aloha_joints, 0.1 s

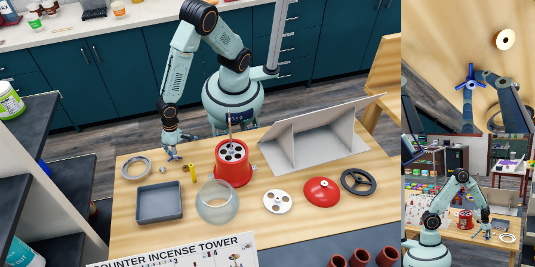R joints 52 26 120 27 23 -15, 245 -349 16, 7 -7 -100, 49 -87 9, 94, tips 0 -119 120, 21 11 148, -20 10 148. Torso joints 143. Base. Camera 1082 -255 939, -71 3 -70, 16 98 -12
[0.909, 0.460, 2.102, 0.469, 0.395, -0.269, 0.66, 0.000, -0.119, 0.120, 0.021, 0.011, 0.148, -0.020, 0.010, 0.148, 0.143, 0.000, 0.000, 0.000]

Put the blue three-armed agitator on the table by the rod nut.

[0.910, 0.455, 2.102, 0.466, 0.400, -0.266, 0.64, 0.000, -0.119, 0.121, 0.021, 0.010, 0.148, -0.018, 0.007, 0.148, 0.143, 0.000, 0.000, 0.000]
